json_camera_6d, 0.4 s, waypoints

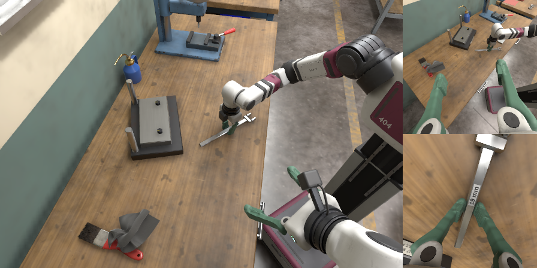R 112 -22 1124, 0 60 80, 56 66 -50, 19. L 139 114 523, -38 -22 90, 77 -62 17, 100. Camera 900, 0 -60 -80
{"right": {"position": [0.112, -0.022, 1.124], "rotation": [0.831, -0.444, 0.334, 0.556, 0.665, -0.499], "gripper": 0.019}, "left": {"position": [0.139, 0.114, 0.523], "rotation": [-0.517, -0.756, -0.401, 0.769, -0.616, 0.170], "gripper": 0.100}}

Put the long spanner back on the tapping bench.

{"right": {"position": [0.113, -0.022, 1.124], "rotation": [0.831, -0.446, 0.332, 0.556, 0.665, -0.499], "gripper": 0.036}, "left": {"position": [0.139, 0.114, 0.523], "rotation": [-0.517, -0.756, -0.401, 0.769, -0.616, 0.170], "gripper": 0.100}}
